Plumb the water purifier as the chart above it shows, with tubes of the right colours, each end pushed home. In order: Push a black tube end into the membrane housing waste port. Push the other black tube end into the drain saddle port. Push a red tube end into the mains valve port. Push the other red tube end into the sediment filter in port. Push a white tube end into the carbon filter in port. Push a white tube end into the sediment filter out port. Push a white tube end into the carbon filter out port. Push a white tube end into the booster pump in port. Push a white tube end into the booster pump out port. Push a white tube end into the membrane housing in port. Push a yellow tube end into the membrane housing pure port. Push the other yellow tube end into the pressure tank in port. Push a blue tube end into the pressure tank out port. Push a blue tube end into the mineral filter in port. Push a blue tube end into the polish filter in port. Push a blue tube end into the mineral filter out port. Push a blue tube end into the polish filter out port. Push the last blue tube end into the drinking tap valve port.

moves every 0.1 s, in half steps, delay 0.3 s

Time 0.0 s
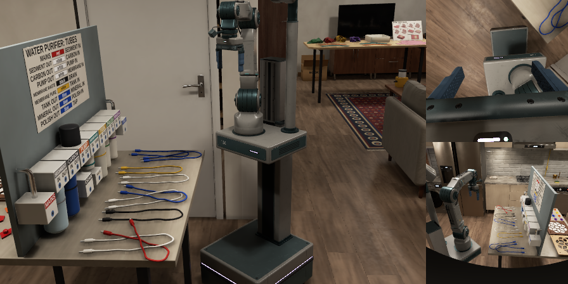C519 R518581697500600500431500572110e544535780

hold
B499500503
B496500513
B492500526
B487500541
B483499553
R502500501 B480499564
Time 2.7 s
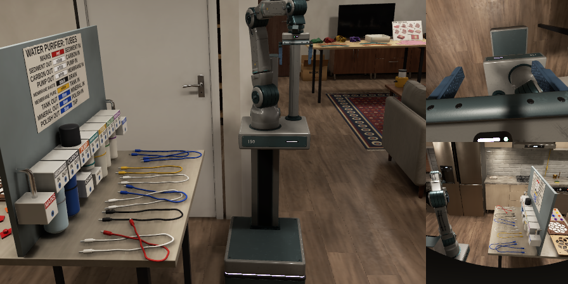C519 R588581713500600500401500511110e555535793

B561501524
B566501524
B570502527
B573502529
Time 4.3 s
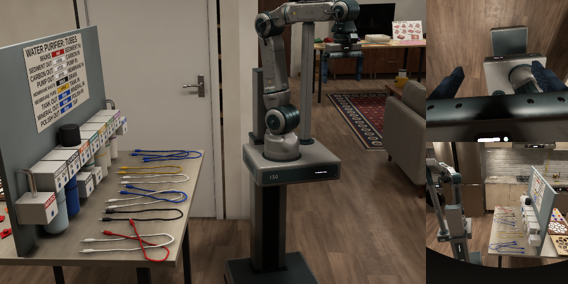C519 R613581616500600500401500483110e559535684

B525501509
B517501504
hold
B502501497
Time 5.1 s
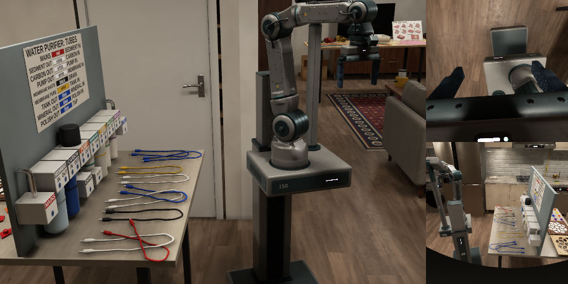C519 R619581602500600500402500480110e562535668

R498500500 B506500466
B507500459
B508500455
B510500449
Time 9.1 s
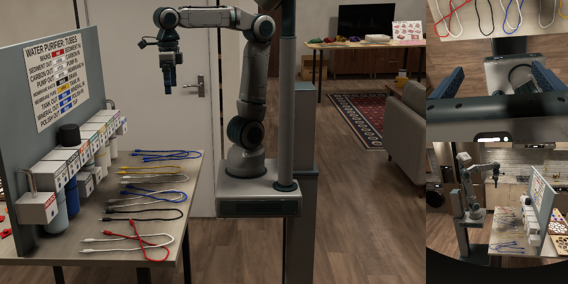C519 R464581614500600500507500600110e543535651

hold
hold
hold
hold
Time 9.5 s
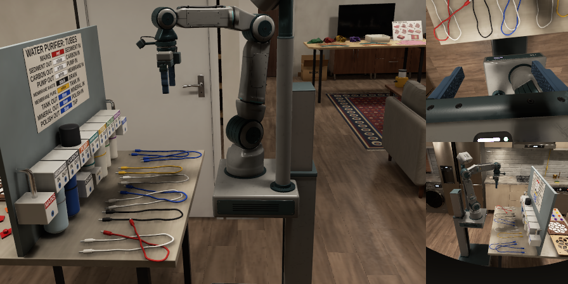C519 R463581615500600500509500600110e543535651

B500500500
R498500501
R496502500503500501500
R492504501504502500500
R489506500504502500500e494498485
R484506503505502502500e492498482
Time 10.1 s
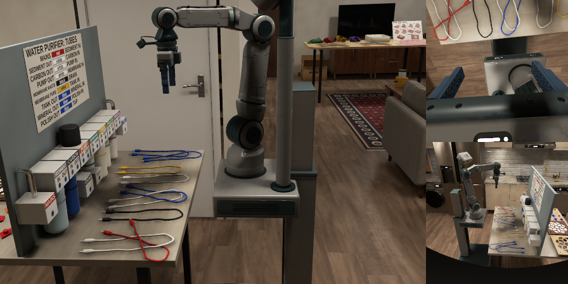C519 R463581615500600500509500600110e542535650

R481508501507502501500e489498479
R477510503510504502500e484496478
R474514505510504502500e482496477
R470516506510504502500e477496477
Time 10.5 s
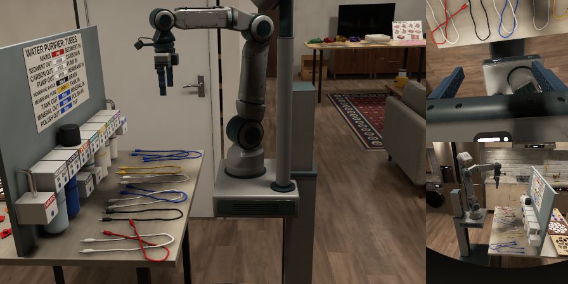C519 R460582616499600504510496599110e541534647

R466518508511504500500e473498477
R461520510511504500500e466498475
R460522513511504500500e465498478
R458524518511504500500e462498481
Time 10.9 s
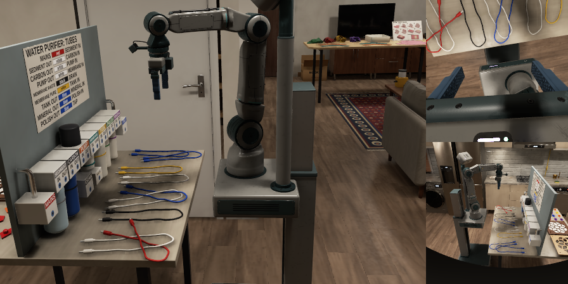C519 R454585617499599511513489598110e536533643

R457526520511504500500e457500486
R451528523510502498500e455502491
R450528525508502499500e453502496
R450530532506504500500
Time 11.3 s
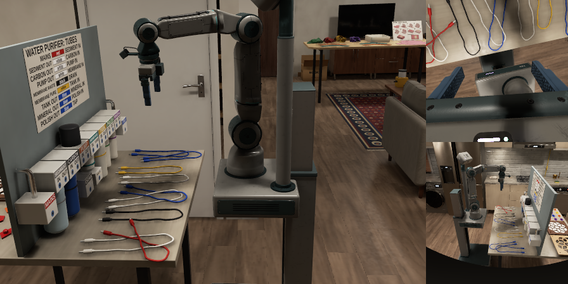C519 R446590620500598519516481597110e528533639

R452532535504504498500
R451532538504504498500e451506517
R451530543e450506525
R449528550500504500500e452508535
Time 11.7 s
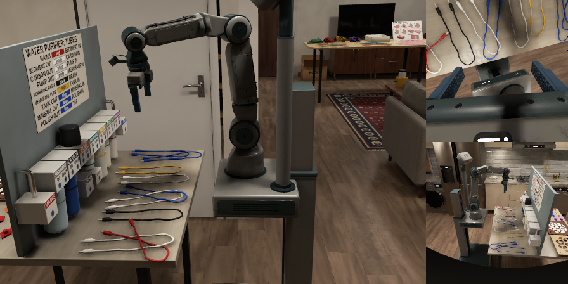C519 R437595625501597523518477596110e521534638

R451526553496504502500e456510540
R457522553494504502500e465510545
R461518556493504505500e472510551
R462516559492504508500e478510555
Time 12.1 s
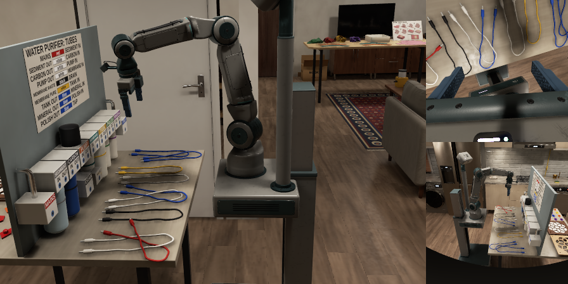C519 R427601634503597524520476595110e511535643

R465512560492504508500e482514560
R468508563490502508500e487516566
R472506568490498507500e493518570
R479504574490494507500e499518574
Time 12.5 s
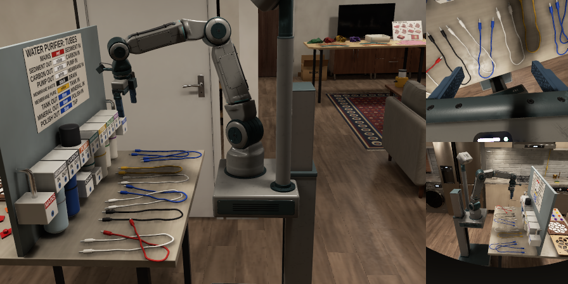C519 R418605647500598519523482596110e504538656

R484502576492492508500e505522578
R489496576493492509500e514524581
R493490577491492510500e520526578
R498486577492492512500e528524573
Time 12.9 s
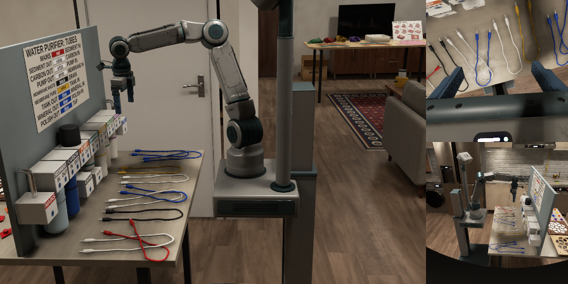C519 R414606661495599512521490597110e503542671

R501482575493494514500e535524568
R507478573495496515500e539524562
R508474570495498515500e540524555
R511472567497498514500e541524550
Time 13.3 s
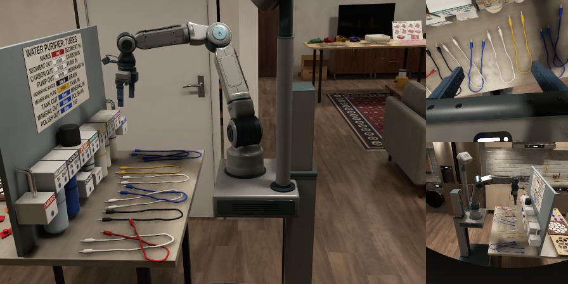C519 R413604674487599507516496599110e506545683

R513472562497498514500e542522543
R517474556499498513500e542522539
R518478549501496513500e538522534
R518482542502494510500e535520531
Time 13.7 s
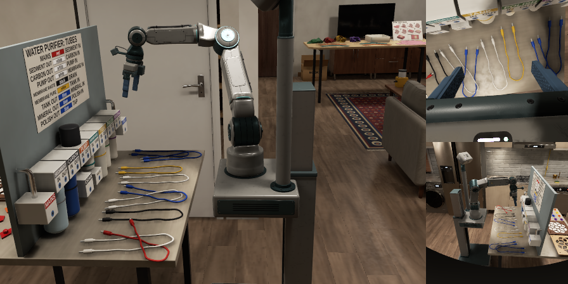C519 R415598689476597503514501599110e516551696

R517488536503494507500e531518526
R516490528502494506500e525516522
R512494519502496504500e518514516
R509496511501498502500
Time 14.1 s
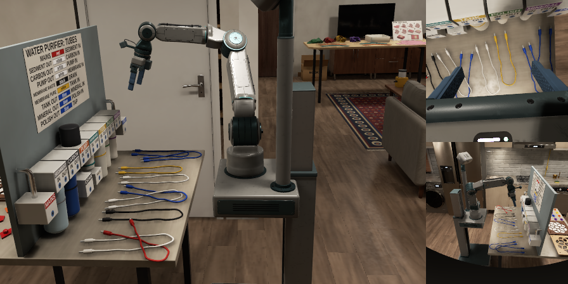C519 R419594698468595503511501599110e524555703

R504498505501498502500
hold
hold
hold
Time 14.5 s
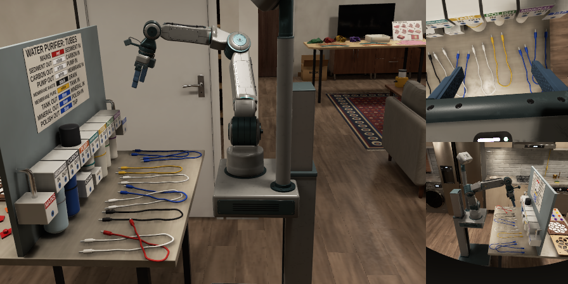C519 R420593701466594503509500600110e526557705

R509516481501498497460
R520534459500492494460
R530552437501486491460
R536562426500482489460
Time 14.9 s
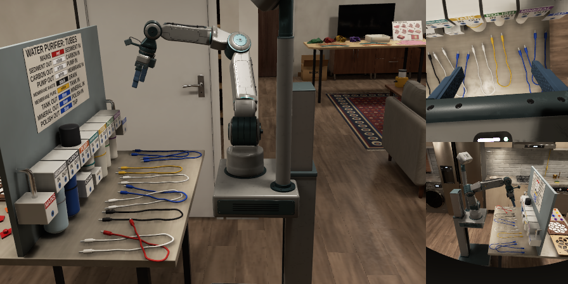C519 R421594700466594503508500600101e527557705

R542570419500478485460e506508508
R545570416499474483481
R542572415500472480500
R542572415502470480500
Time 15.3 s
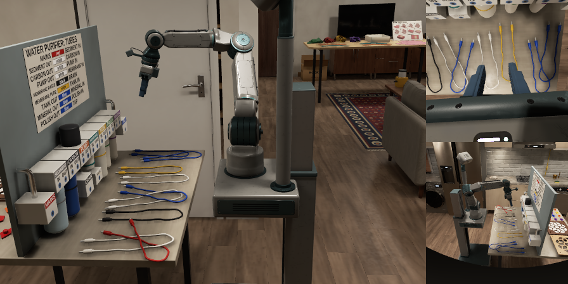C519 R427605688472596500498500600028e529557705

R542570415504468479500
R541570418506468478500
R541570418507468480500e448500494
R541570418507466480500
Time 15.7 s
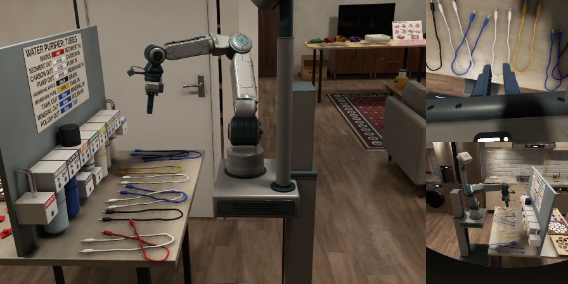C519 R437621669487599497476500597018e525558705

R540570420509466479500
R539572423509468481500
R538574421510468483500
R537576424510470483500e409498460
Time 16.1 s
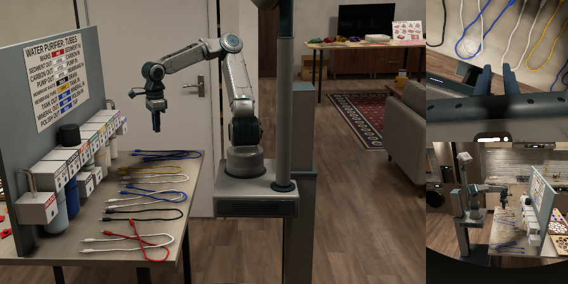C519 R446635653502600501454500589018e514557703

R536580426511470485500e400504453
R535582429512472486500e395512447
R534584431512474488500e394518438
R533584434511476489500e391528433
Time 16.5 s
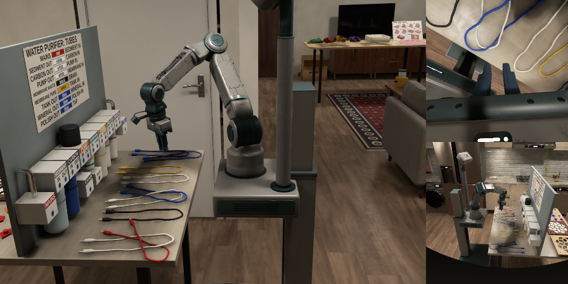C519 R453651638513599511436500577018e496556694

R529580440510480492500e398532434
R526570448506484493500
R520556459505490496500
R515542470503492497500
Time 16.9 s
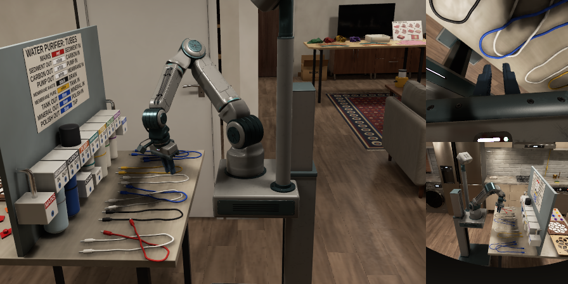C519 R460667625518596521424500565018e474561681

R508524484
hold
hold
hold
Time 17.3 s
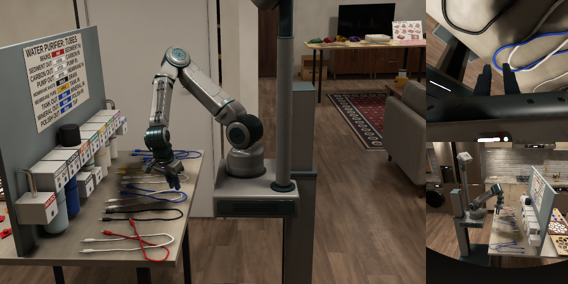C519 R464676618519595525420500560018e463566672

hold
R514518512502506499500
R526538526504514498500
R533550532505518496500e484524509
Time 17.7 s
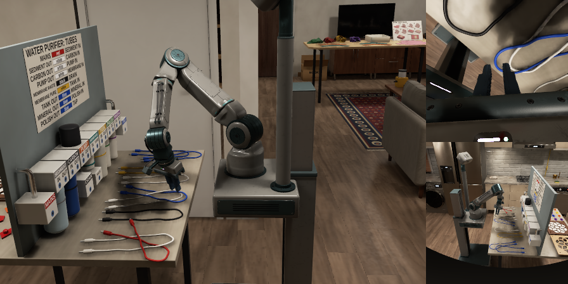C519 R464676619519595525420500560018e463566672

R530550529505518496500e479528511
R519546520503514497500
R510538509
R502524504
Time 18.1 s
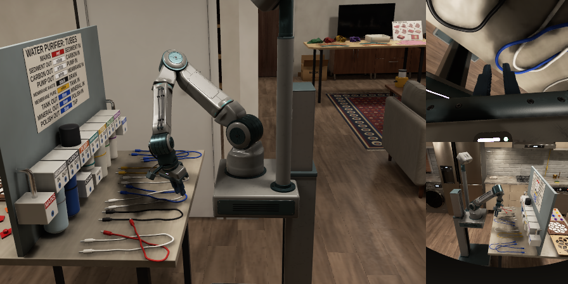C519 R469685624524594525427500568018e460570674

hold
hold
hold
hold
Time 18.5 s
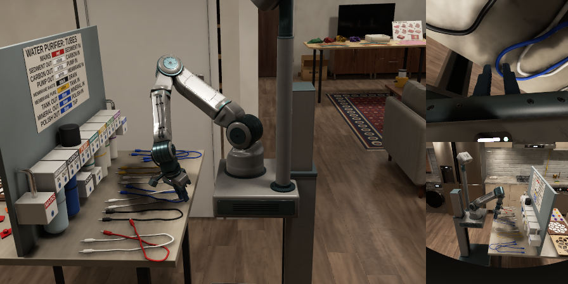C519 R471690625525593525429500571018e457574673

R500500500
R500504500
R500510500
R500512500
R500512500
R500512500
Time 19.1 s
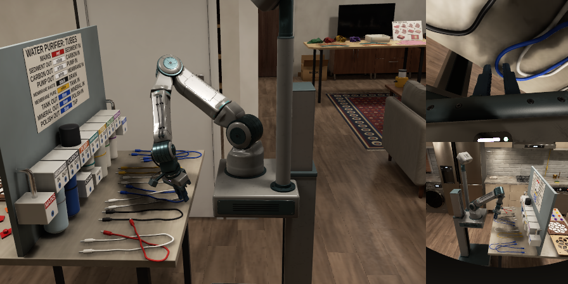C519 R470690625525593525429500570018e457574673

R500500500
hold
hold
hold
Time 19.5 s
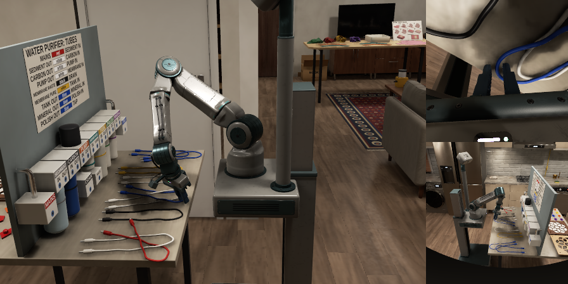C519 R471692625525593525429500570017e456575673

hold
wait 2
R500500500500502500482
hold
hold
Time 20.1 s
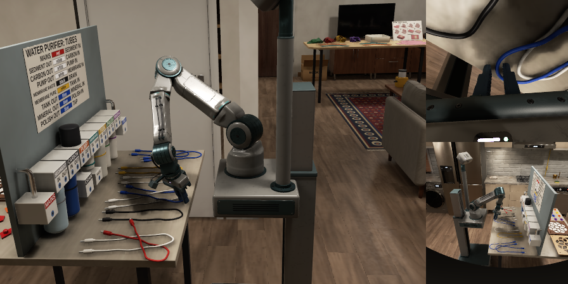C519 R471692625525593525429500570018e456575672

hold
R500494500
R500476500499498503500
R501452502499496503500
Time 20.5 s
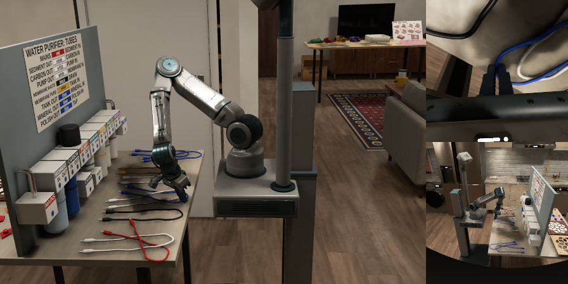C519 R471692625525593525430500571005e457575673

R499424503497494503500e560444525
R496404506495492504500e582436535
R493394509492490506500e598434541
R489390511492488506500e606440544
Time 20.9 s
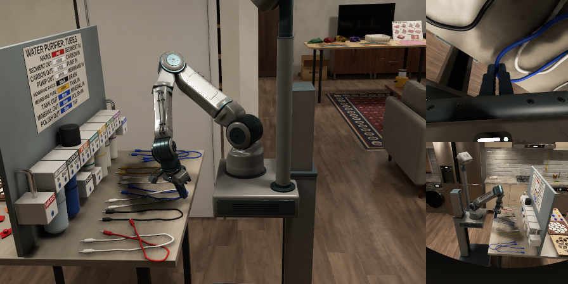C519 R470683625523594524428500569005e463567675

R484388513490488508500e605454549
R481388517490488508500e601472555
R481390521489486509500e591490561
R480392524488486507500e577506565
